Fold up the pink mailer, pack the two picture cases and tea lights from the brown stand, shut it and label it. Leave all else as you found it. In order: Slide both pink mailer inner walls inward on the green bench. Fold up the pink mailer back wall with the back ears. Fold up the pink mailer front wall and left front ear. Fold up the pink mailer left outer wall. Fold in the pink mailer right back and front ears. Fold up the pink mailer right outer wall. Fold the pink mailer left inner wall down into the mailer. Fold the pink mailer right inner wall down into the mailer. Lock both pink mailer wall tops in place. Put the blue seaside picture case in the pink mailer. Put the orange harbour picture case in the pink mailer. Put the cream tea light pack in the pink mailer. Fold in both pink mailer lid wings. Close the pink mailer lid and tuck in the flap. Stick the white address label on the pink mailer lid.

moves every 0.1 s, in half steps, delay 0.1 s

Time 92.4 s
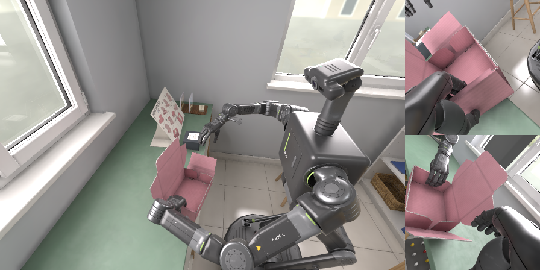C538 R516671459476595481426469441085t515496625i521597626m504596626r487597622l473595607e615643515 L482705369502600505461505408004t515455621i521437624m505436623r487436620l473434609e533653306

R502496498
R504496494 L504498496
R504494494
hold
L502498498m500505499r501502500
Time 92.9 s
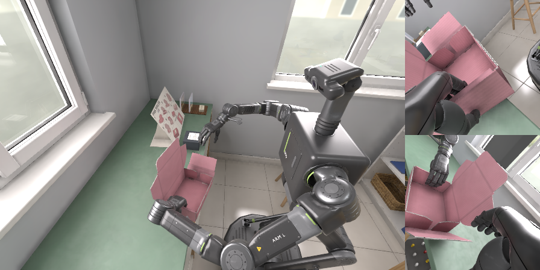C538 R516670459476595481426469441085t515496625i521597626m504596626r487597622l473595607e615643515 L482705369502600505462506408004t515456621i522437624m505436623r487436620l473435609e533653305

hold
hold
L502498498500496500500
L506498498500492500500
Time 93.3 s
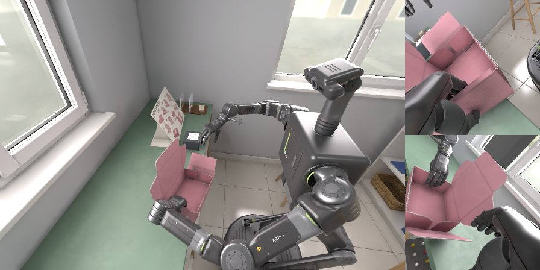C538 R516670459476595481426469441085t515496625i521597626m504596626r487597622l473595607e615642515 L482705369502600505462506408004t516456622i522437624m505437623r488436621l473436609e534653305

L510496498500484500500t500482493i499515495m500505498r500503499l500502500
L512496496500476500500
L512500496500474500500
L512504496500474500500t501480491i499516494m500506497l500502499
